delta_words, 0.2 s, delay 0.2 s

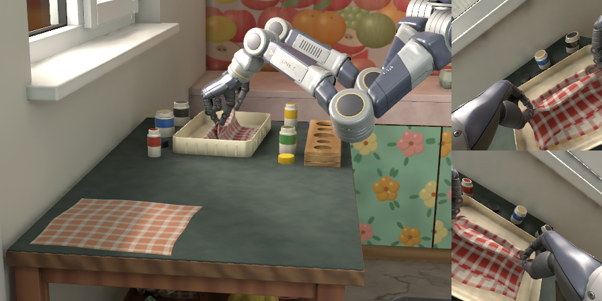R 25 422 2028, -3 99 -12, -98 0 21, 0, tips 12 42 123, 19 52 124, 6 45 63, -10 43 56, -22 41 51. L -16 421 1837, 3 99 13, 98 0 -21, 0, tips 17 -40 123, 20 -52 124, 6 -45 63, -10 -43 56, -22 -42 51. Base. Camera 1278, 0 26 97, 100 0 0

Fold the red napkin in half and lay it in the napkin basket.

R left 18 down 12 away 4 tipaway 0t505516494i501484492m500500500r500500500l501499501 L left 18 down 11 away 4 tipaway 0t500484494i499516492m500500500r500500500l500500500
